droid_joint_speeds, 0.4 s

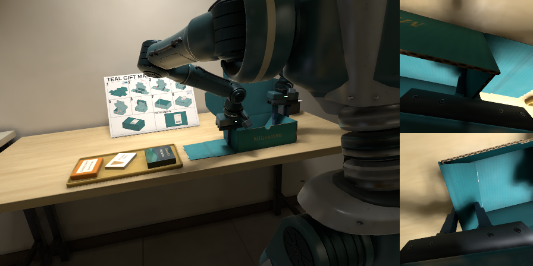R joints 81 27 -101 85 85 -70 56, 499 -100 61, 2 8 -100, -4 100 8, 37. L joints 82 29 -114 98 57 -61 86, 485 115 18, 32 1 -95, -5 100 0, 3. Torso joints 402. Base. Camera -395 394 380, 93 -17 -33, -21 -97 -8

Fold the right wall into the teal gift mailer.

[-0.05, 0.07, -0.20, 0.39, -0.80, 0.27, 0.64, 0.71, 0.00, 0.00, 0.00, 0.00, 0.00, 0.00, 0.00, 0.99, 0.000, 0.000, 0.000, 0.000]
